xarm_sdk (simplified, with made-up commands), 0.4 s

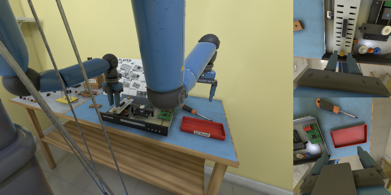R 444 -331 180, 0 0 -100, 0 -100 0, 94. L 376 81 94, 1 0 -100, -7 -100 0, 30. Base. Camera -161 -307 436, 85 32 -43, 36 -93 1
right.set_servo_cartesian([444.4, -331.3, 180.0, 180.0, -0.1, 0.0])
right.set_gripper_position(850)
left.set_servo_cartesian([375.6, 80.8, 93.7, 180.0, -0.4, -4.1])
left.set_gripper_position(269)
base.move(0.0, 0.0, 0.0)

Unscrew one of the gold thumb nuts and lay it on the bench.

right.set_servo_cartesian([444.6, -331.3, 179.9, 179.9, -0.1, 0.0])
left.set_servo_cartesian([369.4, 80.5, 93.3, 179.8, -0.1, -11.5])
base.move(-0.1, 0.0, 0.0)
